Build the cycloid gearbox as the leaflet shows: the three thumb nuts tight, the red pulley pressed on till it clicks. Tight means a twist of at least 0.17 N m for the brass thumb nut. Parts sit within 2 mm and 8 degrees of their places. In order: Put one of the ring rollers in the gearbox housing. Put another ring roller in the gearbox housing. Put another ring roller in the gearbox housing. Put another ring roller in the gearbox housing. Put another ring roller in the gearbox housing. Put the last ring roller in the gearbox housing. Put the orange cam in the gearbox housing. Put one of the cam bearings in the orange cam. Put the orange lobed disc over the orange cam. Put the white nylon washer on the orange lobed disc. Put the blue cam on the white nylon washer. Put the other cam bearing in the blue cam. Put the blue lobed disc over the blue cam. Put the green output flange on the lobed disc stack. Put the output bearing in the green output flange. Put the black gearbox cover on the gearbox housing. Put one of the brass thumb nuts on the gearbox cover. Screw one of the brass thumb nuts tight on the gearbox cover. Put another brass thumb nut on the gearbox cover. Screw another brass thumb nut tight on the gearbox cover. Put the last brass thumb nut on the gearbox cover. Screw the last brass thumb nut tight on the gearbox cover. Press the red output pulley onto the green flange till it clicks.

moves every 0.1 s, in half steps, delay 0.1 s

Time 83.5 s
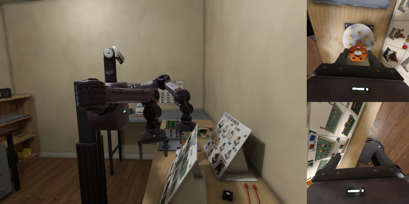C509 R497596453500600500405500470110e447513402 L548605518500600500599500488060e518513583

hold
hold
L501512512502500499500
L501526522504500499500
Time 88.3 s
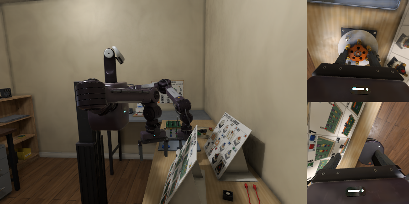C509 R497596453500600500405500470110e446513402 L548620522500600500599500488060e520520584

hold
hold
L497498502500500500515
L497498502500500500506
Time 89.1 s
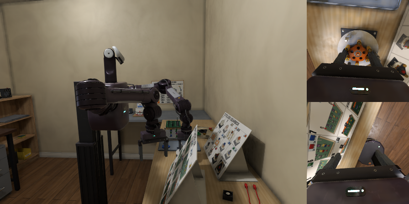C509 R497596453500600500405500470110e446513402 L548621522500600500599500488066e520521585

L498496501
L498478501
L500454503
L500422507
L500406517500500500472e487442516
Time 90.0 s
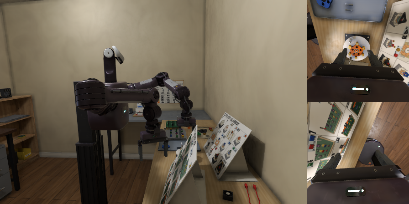C509 R497596453500600500405500470110e447513402 L550601533501600500599499488066e516508595

L525540607
L523548601e488516555
L523550601
L523546601
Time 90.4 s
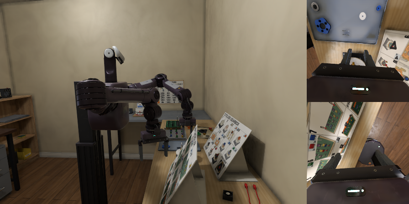C509 R497596453500600500405500470110e446513402 L556609557500600500599500488038e513511611

L520544591
L516538577e493536532
L512526555
L505516535
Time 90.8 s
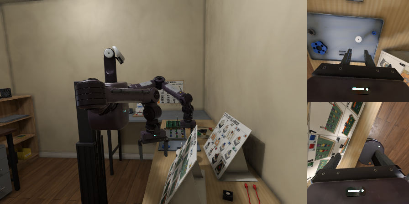C509 R497596453500600500405500470110e446513402 L561618576500600500599500488038e510517621

L502506516
hold
hold
hold
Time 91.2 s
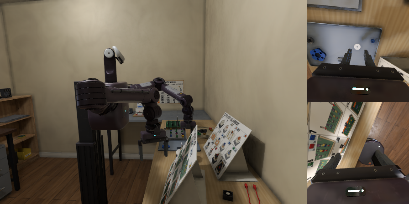C509 R497596453500600500405500470110e446513402 L562621581500600500599500488038e509518624

hold
hold
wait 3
L496516498
L495532496
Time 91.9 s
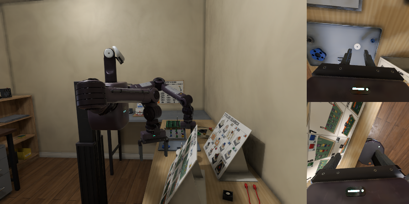C509 R497596453500600500405500470110e446513402 L562621581500600500599499488038e509518623

L496540501
L498538501
L497534500
L496528501500500500462
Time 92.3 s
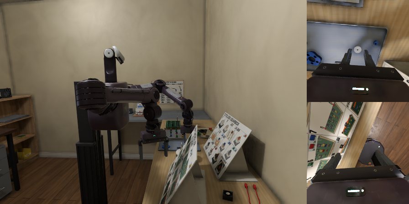C509 R497596453500600500405500470110e446513402 L561630580500600500599500488038e511523622

L498516501
hold
hold
hold
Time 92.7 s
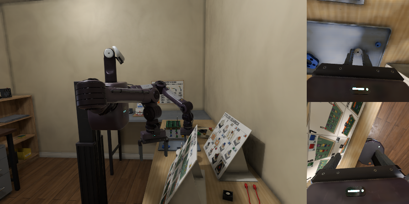C509 R497596453500600500405500470110e446513402 L561633580500600500599500488025e511525621

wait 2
L498480501
L497458500
L495432489500502500500
L491416474500506500500e497458492
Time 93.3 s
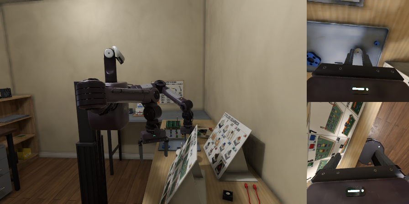C509 R497596453500600500405500470110e446513402 L561629580500600500599500488025e511523622

L485422447500514500500e506460474
L478440420501522502500e514468458
L474452405501524502500e519474444
L477462401500524500500e520480439
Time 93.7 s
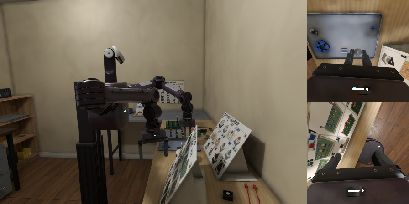C509 R497596453500600500405500470110e446513402 L558613569500600500597500478025e511514619

L474472398498526501500e520486434
L473482399500528500500
L471492398500528500500
L473500399497526500500
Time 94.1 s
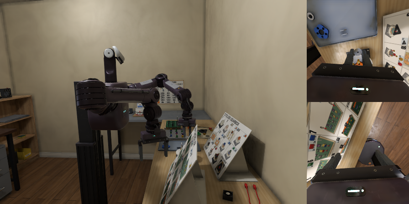C509 R497596453500600500405500470110e447513402 L553606546500600501591500459025e515511605

L477502413497522500500
L481502428500518500500
L487502450500514500500
L490502468499510498500e500500466
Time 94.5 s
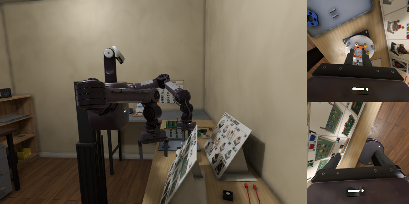C509 R497596453500600500405500470110e447513402 L549607526500600500583500444025e518512589

L494500485e499496481
hold
hold
hold
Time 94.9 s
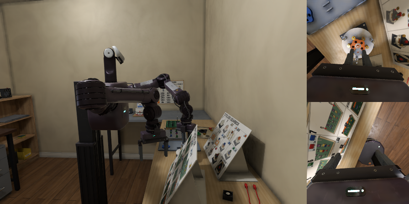C509 R497596453500600500405500470110e447513402 L548607522500600500580500440025e518511585

hold
hold
L498498504
hold
hold
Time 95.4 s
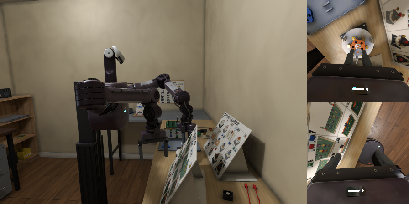C509 R497596453500600500405500470110e447513402 L548607522500600500580500440025e518511585

hold
L498516504
L498532504
L500538503
L500534503
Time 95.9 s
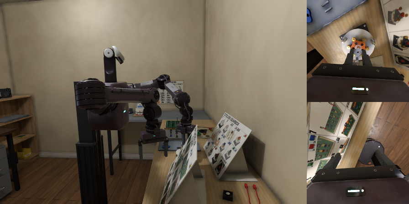C509 R497596453500600500405500470110e447513402 L548611522500600500580500440025e518513585

L498528504
L498520501
L498510501
hold
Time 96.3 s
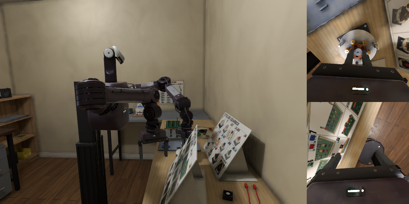C509 R497596453500600500405500470110e447513402 L548617522500600500580500440025e519517584

hold
L498490504
L498484504
L498488501
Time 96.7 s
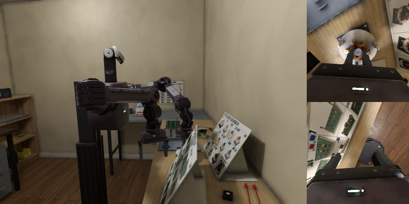C509 R497596453500600500405500470110e447513402 L548617522500600500580500440025e519517584

hold
hold
hold
L500482510500498500500
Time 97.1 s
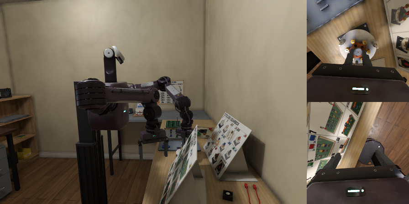C509 R497596453500600500405500470110e447513402 L548616522500600500580500440025e519516584

L502468523500494500500
L509480555498486501500
L517502586498480501500
L521516603500476500500e493502569
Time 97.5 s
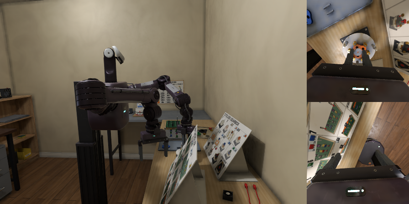C509 R497596453500600500405500470110e447513402 L549612528500600500583500445025e518514590

L524520606500474500500
L524520606500472500500
L524520606501472502500
L521520605500474500500
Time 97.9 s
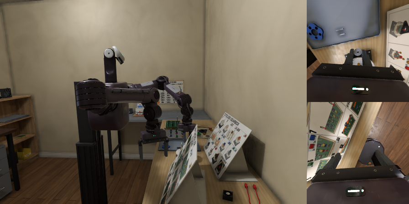C509 R497596453500600500405500470110e446513402 L554616551500600499593500462025e516516607

L521520603502474499500
L519516589502478499500e483506542
L516512574500482500500e486504529
L511508554500486500500
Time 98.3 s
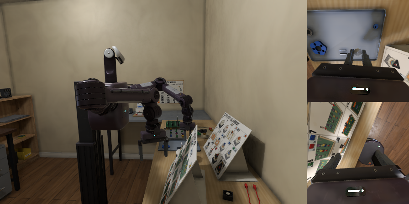C509 R497596453500600500405500470110e446513402 L559620572500600500598500481025e511518620

L505506535500490500500
L503502518
hold
hold
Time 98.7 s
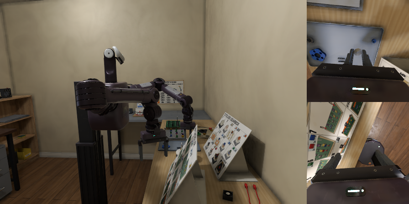C509 R497596453500600500405500470110e446514402 L561622581500600500599500488025e509519624

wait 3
L497498500
hold
L499498498
hold
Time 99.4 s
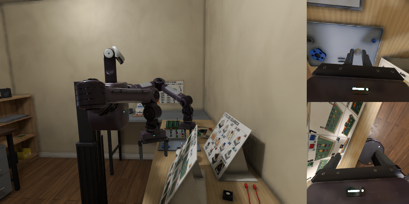C509 R497596453500600500405500470110e446514402 L561622581500600500599500488025e509519623

hold
L497516502
L497532502
L497536502
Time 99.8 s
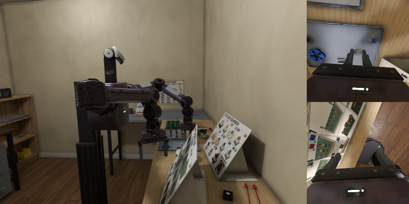C509 R497596453500600500405500470110e446513402 L561625581500600500599500488025e510520623

L498530501
L497522500
L497516500
L498514501
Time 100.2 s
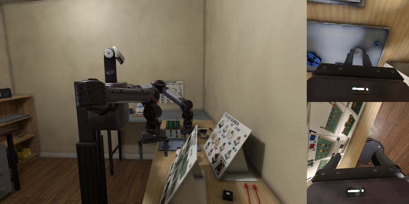C509 R497596453500600500405500470110e446514402 L561631581500600500599500488025e511524622

L498512501
L498506501
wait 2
L498500501500500500515
L498500501500500500509
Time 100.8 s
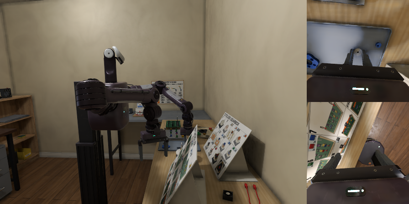C509 R497596453500600500405500470110e446514402 L561633581500600500599500488025e511525622

hold
hold
hold
hold
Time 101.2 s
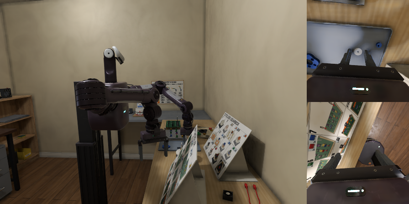C509 R497596453500600500405500470110e446513402 L561633581500600500599500488038e511525622

hold
hold
L498492501500500500504
L498478501
L498464501
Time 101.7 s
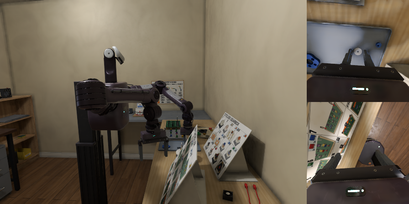C509 R497596453500600500405500470110e446514402 L561632581500600500599500488034e511525622

L497454500e495474503
L497456500e496472501
L498468501
L497482502
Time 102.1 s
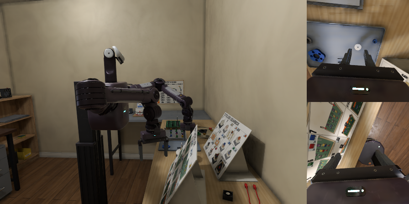C509 R497596453500600500405500470110e446513402 L561623580500600500599500488037e510520623

hold
L498498501
hold
hold
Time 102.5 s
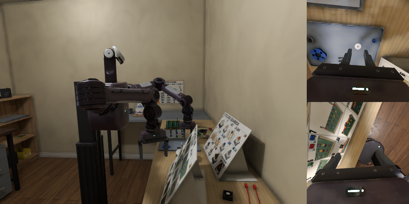C509 R497596453500600500405500470110e446513402 L561622581500600500599500488037e509519623

L498514501
L498530501
L498536501
L498534501
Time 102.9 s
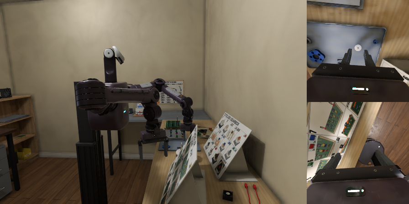C509 R497596453500600500405500470110e446513402 L561626581500600500599500488037e510520623

L498532501
L497526502500500500462
L498514501
L498506501
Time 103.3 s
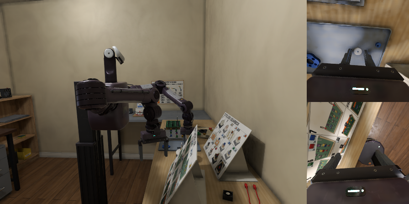C509 R497596453500600500405500470110e446513402 L561633581499600500599501488037e511524622

hold
hold
hold
hold
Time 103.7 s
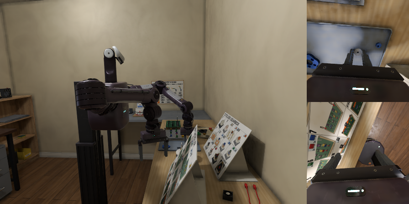C509 R497596453500600500405500470110e446513402 L561633581500600500599500488025e511525621

hold
hold
L497500502
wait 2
L497480502
L497458500
L496432488499502498500
L492420471500508500500e497458492
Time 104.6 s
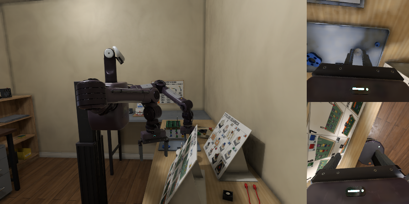C509 R497596453500600500405500470110e446513402 L561629581500600500599500488025e510523623

L484432443500516500500e508462473
L477452413500522500500e518474453
L475464400500524500500
L474466398500526500500
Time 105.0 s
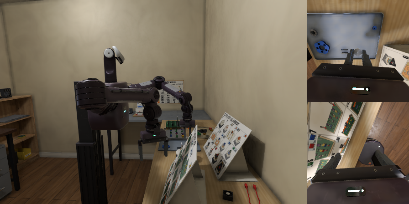C509 R497596453500600500405500470110e447513402 L558615569500600500597500477025e511515619

L474466401500526500500
L474468401500526500500
L474476401500526500500e515486421
L475486403500526500500e511488419
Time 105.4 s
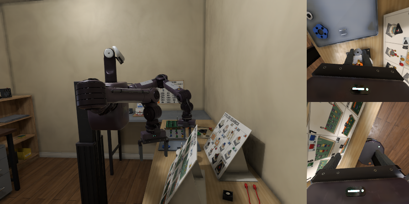C509 R497596453500600500405500470110e447513402 L553607546500600500591500458025e515512605

L479496415498522501500
L482504430498518501500
L487508450499514498500
L491504470499508498500
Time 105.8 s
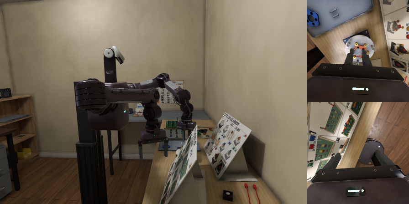C509 R497596453500600500405500470110e447513402 L549606526499600500582501443025e518511589

L494500487
L496500498
hold
L500500503500502500500
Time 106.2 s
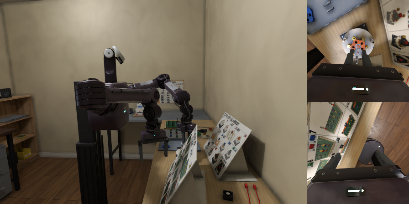C509 R497596453500600500405500470110e447513402 L548607522500600500580500441025e518511586

hold
hold
L497514502
L500530503
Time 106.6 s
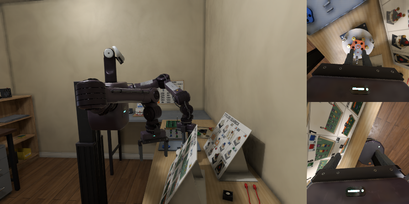C509 R497596453500600500405500470110e447513402 L548607522500600500580500440025e518511585

L500538503
L498534501
L497528502
L500518503
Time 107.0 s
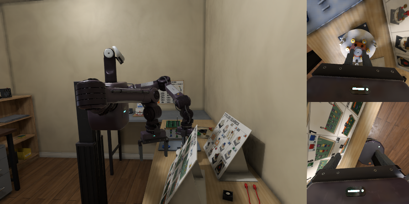C509 R497596453500600500405500470110e447513402 L548615522500600500580500440025e519516584

L500510503
hold
hold
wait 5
L498504504
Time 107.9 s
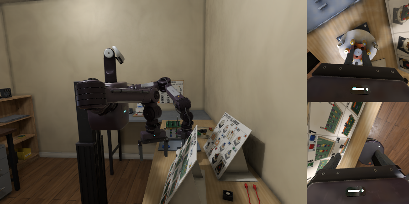C509 R497596453500600500405500470110e447513402 L548618522500600500580500440025e519517584

L498508504500500500515
L499506506500500500508
hold
hold
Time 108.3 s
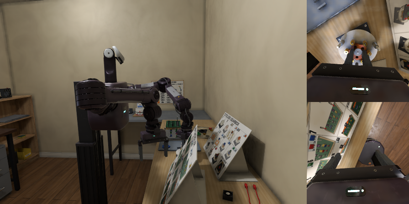C509 R497596453500600500405500470110e447513402 L548619522500600500580500440025e519518584

L500500503
hold
L497494500
L496478501
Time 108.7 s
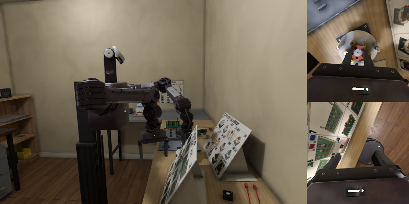C509 R497596453500600500405500470110e447513402 L548619522500600500580500440033e519518584

L499458506500500500494
L512448531500510500500e492464520
L523454560500520500500e491462539
L535480583500528500500e491476550
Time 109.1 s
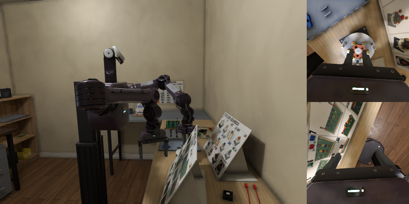C509 R497596453500600500405500470110e447513402 L550610527500600500576500436027e518513587

L542510598500534500500
L544524604500536500500
L544524604500536500500
L544522604500536500500e495526552
